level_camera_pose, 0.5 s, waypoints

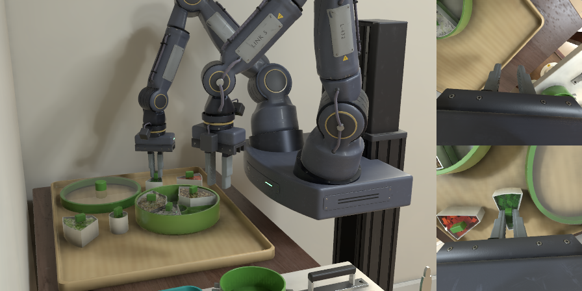R -189 526 1534, 0 100 0, -99 0 12, 11. L -2 400 1110, 0 100 0, 81 0 -58, 28. Base. Camera 595, 0 28 96, 100 1 0
R453631634500600500401500512011 L500600527500600500581500442028 B500500500

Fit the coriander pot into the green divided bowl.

R455621630500600500400500502008
